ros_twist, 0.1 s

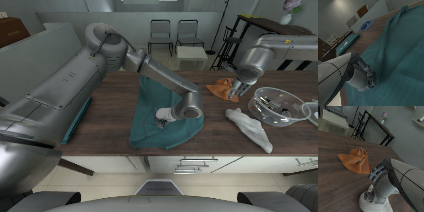R 556 -398 992, 0 0 -100, 62 -79 0, 40, tips 14 23 134, 25 78 135, 6 79 135, -11 79 131. L 445 -27 878, 0 0 -100, -36 -93 0, 0, tips 17 -41 134, 26 -54 136, 6 -54 135, -11 -51 131. Base. Head 0 49. Camera 134 -3 1377, 66 0 -75, 0 -100 0

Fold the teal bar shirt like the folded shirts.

right_twist: {linear: {x: 0.000, y: 0.000, z: 0.000}, angular: {x: 0.00, y: 0.00, z: 0.00}}
right_gripper: {position: 0.040}
right_thumb: {thumb_x: 0.000, thumb_y: 0.000, thumb_z: 0.000}
right_index: {index_x: 0.000, index_y: 0.000, index_z: 0.000}
right_middle: {middle_x: 0.000, middle_y: 0.000, middle_z: 0.000}
right_ring: {ring_x: 0.000, ring_y: 0.000, ring_z: 0.000}
left_twist: {linear: {x: 0.000, y: 0.016, z: 0.016}, angular: {x: 0.00, y: 0.00, z: 0.00}}
left_gripper: {position: 0.000}
left_thumb: {thumb_x: 0.000, thumb_y: 0.000, thumb_z: 0.000}
left_index: {index_x: 0.000, index_y: 0.000, index_z: 0.000}
left_middle: {middle_x: 0.000, middle_y: 0.000, middle_z: 0.000}
left_ring: {ring_x: 0.000, ring_y: 0.000, ring_z: 0.000}
cmd_vel: {linear: {x: 0.000, y: 0.000}, angular: {z: 0.00}}
head: {pan: 0.00, tilt: 0.00}
